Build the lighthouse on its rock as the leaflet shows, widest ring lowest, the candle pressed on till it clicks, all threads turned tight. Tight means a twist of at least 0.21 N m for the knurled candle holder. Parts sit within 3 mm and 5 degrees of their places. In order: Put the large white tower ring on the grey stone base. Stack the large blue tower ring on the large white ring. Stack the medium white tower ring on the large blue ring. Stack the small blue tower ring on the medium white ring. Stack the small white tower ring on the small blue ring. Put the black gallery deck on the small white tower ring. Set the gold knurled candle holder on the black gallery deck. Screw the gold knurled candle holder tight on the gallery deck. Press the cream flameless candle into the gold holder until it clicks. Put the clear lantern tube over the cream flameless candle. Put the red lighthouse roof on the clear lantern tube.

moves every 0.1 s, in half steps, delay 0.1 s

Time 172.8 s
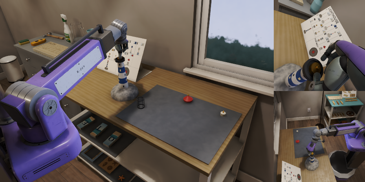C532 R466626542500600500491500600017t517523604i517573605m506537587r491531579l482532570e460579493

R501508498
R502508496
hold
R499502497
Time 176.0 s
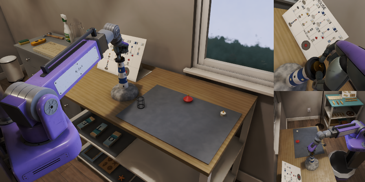C532 R466628542500600500525500597005t513529605i520565604m507533570r492529565l483531557e451581492

R501502498500512500500t508517490
R501498498500496500500
hold
Rt509517489
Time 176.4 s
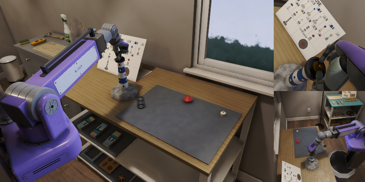C532 R466628542500600500529500596005t513529605i520565605m507533570r492529564l483531557e451581491

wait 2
Rt505510495i500491496r500500499
Rt500501500i500499500r500500499l501500500
R501496498t500499500i500501500r499500500l500500499
R501494498r499500500l499500500
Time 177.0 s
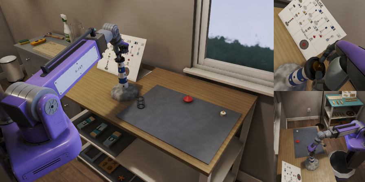C532 R466628542500600500529500596005t513529606i519565605m507533570r492529564l483531556e451581492

R499492497t500498499i500502500r500500499l500500501
R499488497t500498499i500502500r501500500l500500501
R499482497t501495500i499505501m500500505r500500503l501500504
R501476498t502496500i498505501m500501511l500500505
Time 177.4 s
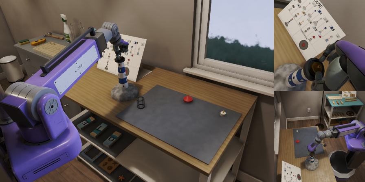C532 R466626542500600500530500596009t513526605i519567605m507533570r492529565l483531556e450580492

R502472496m500501511r499501509l500501509
R502472496t502499499m499503510l500500505
R499482497m499503507r500501504l500501508
Rr500501503
